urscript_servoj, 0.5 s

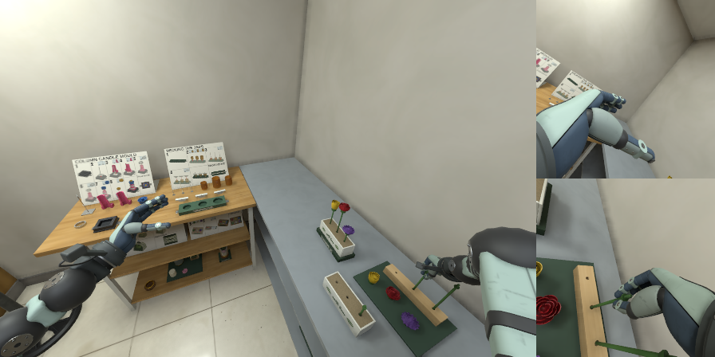R joints 114 19 -35 80 -22 4 8, 550 -512 147, -1 0 -100, 90 -44 -1, 2, tips 13 32 104, 20 46 105, 5 47 105, -8 34 53. L joints 142 119 48 136 10 7 -16, 456 304 460, 56 -82 9, -81 -57 -14, 81, tips 13 10 103, 18 -89 104, 3 -89 105, -11 -90 102. Torso joints 834. Base. Camera 143 9 769, 84 8 -53, 10 -100 0
servoj([1.9946, 0.3402, -0.6023, 1.3922, -0.3881, 0.0729, 0.1483]) # right
rq_move(248) # right
set_thumb([0.013, 0.032, 0.104]) # right
set_index([0.020, 0.046, 0.105]) # right
set_middle([0.005, 0.047, 0.105]) # right
set_ring([-0.008, 0.034, 0.053]) # right
servoj([2.4826, 2.0758, 0.8322, 2.3652, 0.1688, 0.1204, -0.2780]) # left
rq_move(0) # left
set_thumb([0.013, 0.010, 0.103]) # left
set_index([0.018, -0.089, 0.104]) # left
set_middle([0.003, -0.089, 0.105]) # left
set_ring([-0.011, -0.090, 0.102]) # left
set_torso([0.834])
set_base([0.000, 0.000, 0.0000])

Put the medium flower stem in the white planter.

servoj([2.1761, 0.2519, -0.6508, 1.5181, -0.3931, -0.0043, 0.1489]) # right
rq_move(254) # right
set_thumb([0.013, 0.033, 0.104]) # right
set_index([0.020, 0.044, 0.105]) # right
set_middle([0.005, 0.046, 0.105]) # right
servoj([2.4829, 2.0751, 0.8313, 2.3641, 0.1682, 0.1200, -0.2781]) # left
set_base([0.000, 0.000, 0.0001])
